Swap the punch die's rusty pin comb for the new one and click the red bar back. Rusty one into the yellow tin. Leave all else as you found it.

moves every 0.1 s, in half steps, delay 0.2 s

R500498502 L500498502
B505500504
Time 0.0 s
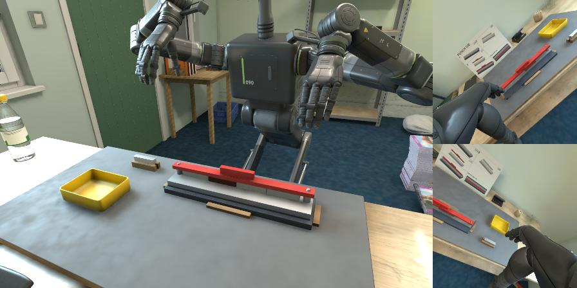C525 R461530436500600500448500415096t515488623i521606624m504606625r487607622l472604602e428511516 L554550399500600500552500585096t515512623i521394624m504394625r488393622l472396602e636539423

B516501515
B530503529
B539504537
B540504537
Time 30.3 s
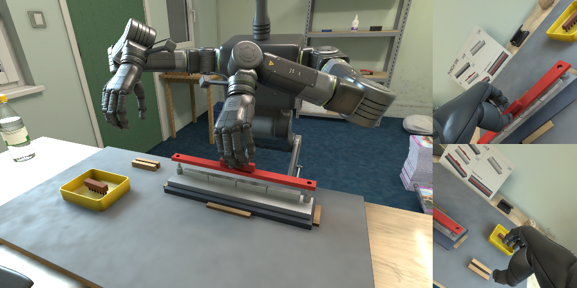C525 R443552407502600498464499407059t515509624i522584625m504584625r487584622l473587609e412526497 L506565374516598487546504589008t515465624i521443625m505443625r488446622l473447609e585543399

L499500504
L502506502
L504510503
L504510501
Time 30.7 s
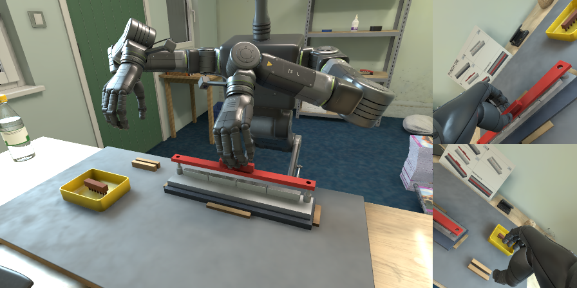C525 R443552407502600498464499407059t515509624i522584625m504584625r487584622l473587609e412526497 L506566374517598486546505589008t515465624i521443625m505443626r488446622l473447609e585543399

L502506500
L502504502
L502502502t501489496r500502499
hold
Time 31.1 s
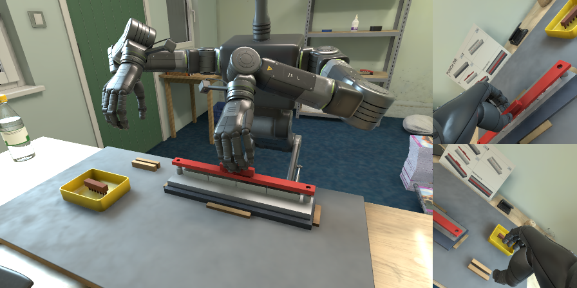C525 R443552407502600498464499407059t515509624i522584625m504584625r487584622l473587609e412526497 L506568374517598486546504589008t515465624i521443625m505443626r488446622l473447609e585545399

hold
hold
L502502502t501485495i499508497m500505498
L502510502t503472488i499515494m500508496r500502499
L502520502t505459478i498522490m500512494r500504498
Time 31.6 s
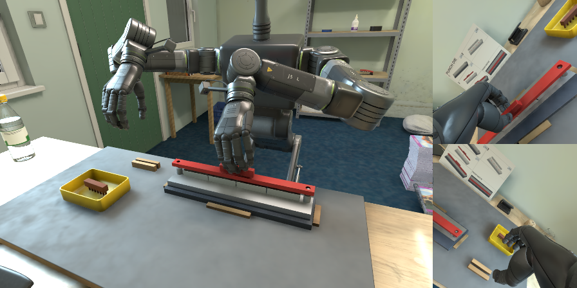C525 R443552407502600498464499407059t515509624i522584625m504584625r487584622l473587609e412526497 L506569374517598486546504589008t516465624i521443625m505443626r488447622l473447609e585545399

L502526502t506458476i498523489m500513493
L502536502500500498500m500512494
L502544502r501504498
L502544502t506459477
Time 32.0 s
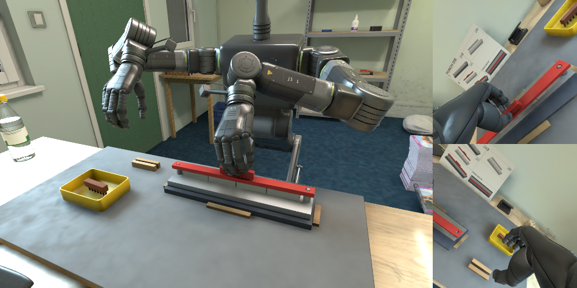C525 R443551407502600498464498407059t515509624i522584625m504584625r487584622l473587609e412526497 L506571374517597485546506589005t515464624i523444625m504444625r487447621l473447609e586546400

L502546500
R501500496 L502548500
L502544500r501503499
L502530500
R499502494 L499502496500500500500
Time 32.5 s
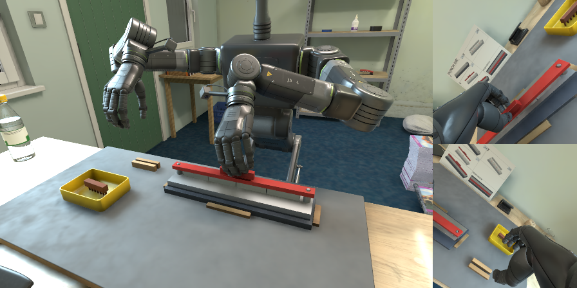C525 R443552408502600497464498407059t515509624i522584625m504584625r487584622l473587609e412526497 L506571374517597483546508589005t515464624i523444625m503444625r487447620l473447609e586547400

hold
hold
hold
hold
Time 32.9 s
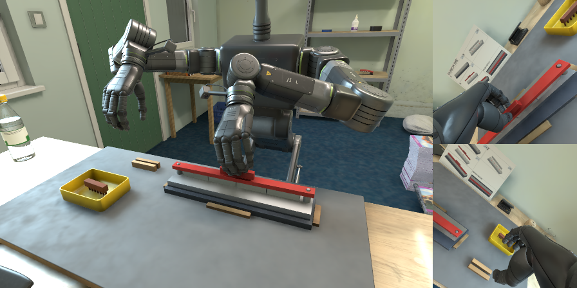C525 R443552407502600498464499407059t515509624i522584625m504584625r487584622l473587609e412526497 L506571374517597483546508589005t515465624i523444625m503444625r488448620l473447609e585547400

L500504498
L502502498
L502502500
L504500501
L504500503
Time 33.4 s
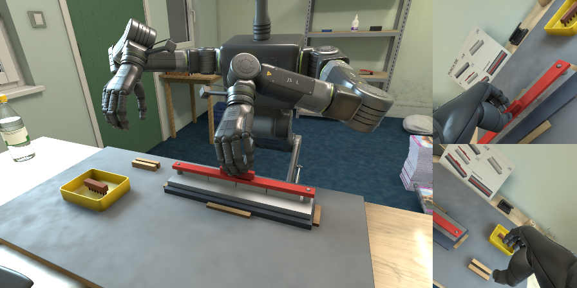C525 R443552407502600498464498407059t515509624i522584625m504584625r487584622l473587609e412526497 L506571374517597483546508589005t516464624i523444625m503444625r488448620l473447609e586547400

L504498503
L504496503
L504494503
hold
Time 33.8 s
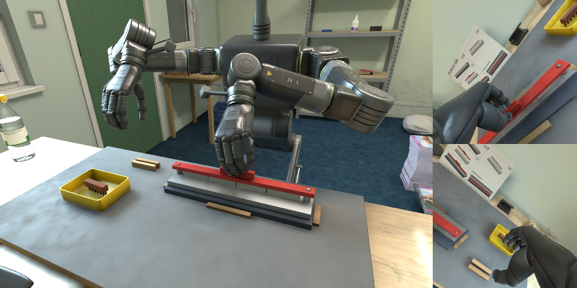C525 R443552407502600498464499407059t515509624i522584625m504584625r487584622l473587609e412526497 L506571374517597483546508589005t516464624i523443625m503444625r488447620l473447609e586547400

hold
L502494500
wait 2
L502496502t504463480i496521490m501512494
L502500502t501482493i498510496m501505497r500501500
Lt499500500i499500500m500499500r500499500
L502500502t499501500i499499500l500499500
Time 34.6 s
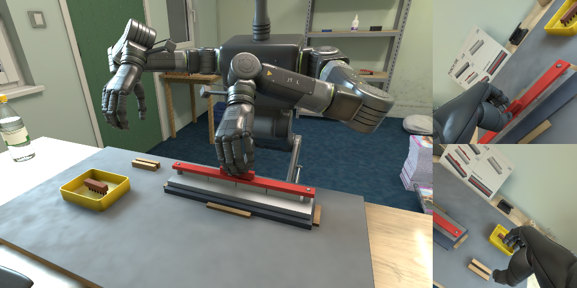C525 R443552407502600498464498407059t515509624i522584625m504584625r487584622l473587609e412526497 L506571374517597483546508589005t516464624i524443625m503443625r488447621l473447609e586547400

Lt500502500i500499500m500499500r500498500l500498500
Lt500502500i500498500m500498500r500497500l500497500
Lt500503500i500496500m500496500r500495500l500495500
Lt499509500i499491500m500491500r500490500l500490500
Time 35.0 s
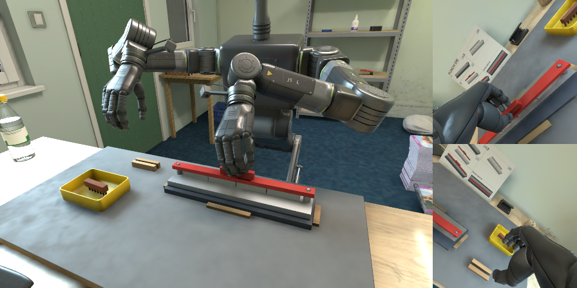C525 R443552407502600498464499407059t515509624i522584625m504584625r487584622l473587609e412526497 L506571374517597483546508589010t516466624i524441626m503441626r488446621l473446609e586547400

L502488502t499513500i498487500m500487500r500485501l499483500
L502474502t499516500i498484500m501484500r500481501l500480500
L504450501t500517500i499483499m501483499r500480501l499481500
L506430503t500512500i499489499l500485499
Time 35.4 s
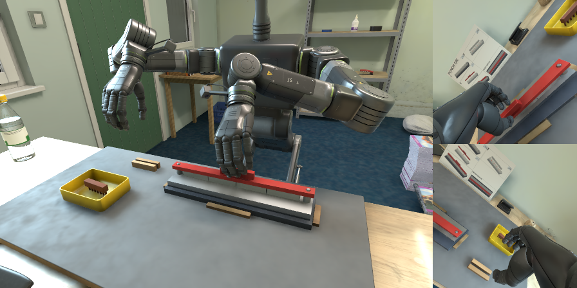C525 R443552407502600498464499407059t515509624i522584625m504584625r487584622l473587609e412526497 L507570374517597483546508589026t515474624i523432626m503433626r488436621l473435610e586547400

L517416509m500493500r500492500
L530418517e515442496
L547426526e541422496
L559434534e559416501
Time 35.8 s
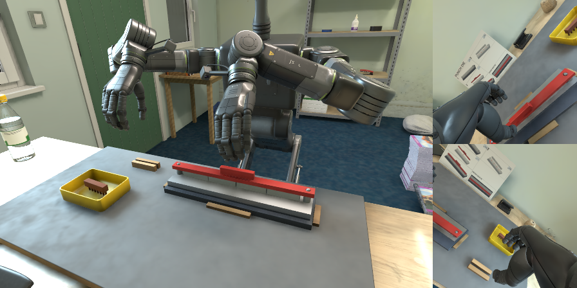C525 R443552407502600498464499407059t515509624i522584625m504584625r487584622l473587609e412526497 L508557375517597483546508589059t515490624i521416625m504416625r488416622l472414609e585540399

L563448536e564426506
L557454533e559436511
L543468525e543456511
L526478516e525472508
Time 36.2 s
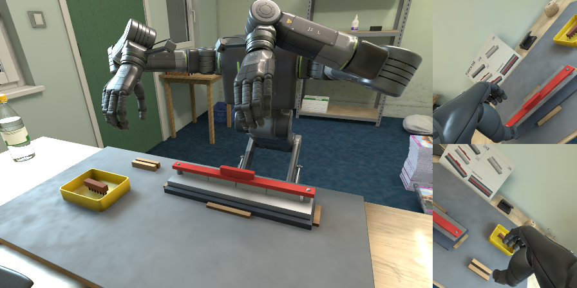C525 R443552407502600498464498407059t515509624i522584625m504584625r487584622l473587609e412526497 L519543381517597482546508588060t515491624i521416625m504415626r488415622l472413609e596523399

L513492508e508490503
Le504498501
hold
hold
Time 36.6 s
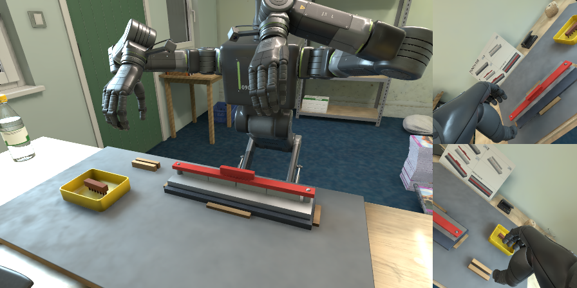C525 R443552407502600498464499407059t515509624i522584625m504584625r487584622l473587609e412526497 L525538385517597483546508589060t515491624i521416625m504415626r488415622l472413609e602517401

hold
hold
hold
hold
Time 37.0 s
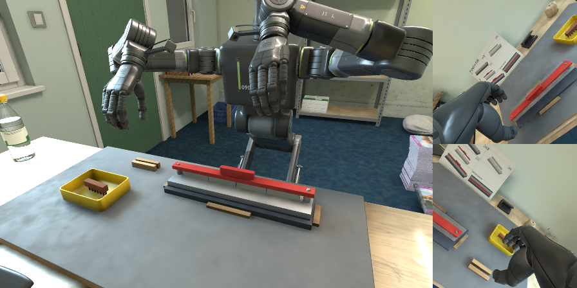C525 R443552407502600498464499407059t515509624i522584625m504584625r487584622l473587609e412526497 L525538385517597483546508589060t515491624i521416625m504415626r488415622l472413609e603517401

hold
hold
hold
hold
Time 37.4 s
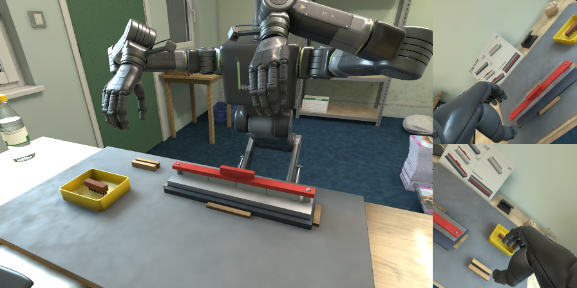C525 R443552407502600498464499407059t515509624i522584625m504584625r487584622l473587609e412526497 L525538385517597483546508589060t515491624i521416625m504415626r488415622l472413609e603517401

done
